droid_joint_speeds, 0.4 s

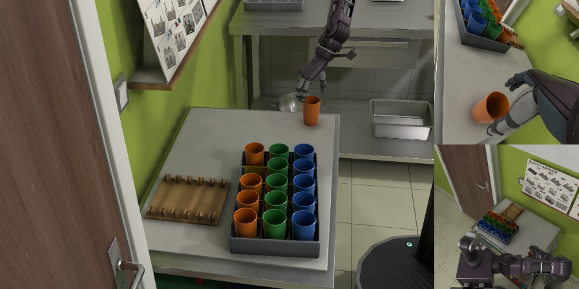R joints 70 95 -122 124 2 -25 80, 309 -344 120, 0 0 -100, 99 13 0, 73, tips 13 -4 105, 20 82 105, 5 82 105, -8 34 56, -18 33 50. Torso joints 850. Base. Camera 1116 811 934, -31 -76 -58, -90 42 -7

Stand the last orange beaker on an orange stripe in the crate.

[0.00, -0.07, -0.08, -0.07, -0.19, 0.01, 0.20, 0.15, 0.001, 0.009, 0.000, 0.000, -0.015, 0.000, 0.000, -0.010, 0.000, 0.000, 0.000, 0.000, 0.000, 0.000, 0.000, 0.000, 0.000, 0.000, 0.000]
